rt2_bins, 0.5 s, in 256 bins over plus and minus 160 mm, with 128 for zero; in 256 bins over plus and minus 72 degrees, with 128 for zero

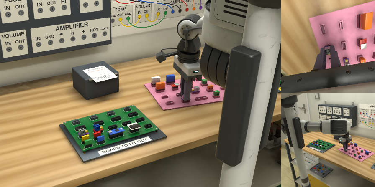R 577 -268 31, 1 -1 -100, 91 -41 1, 13. Base. Camera -144 604 628, 64 -61 -47, -68 -73 2

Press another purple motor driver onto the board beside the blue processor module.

0 130 164 149 128 128 132 255 128 128 128
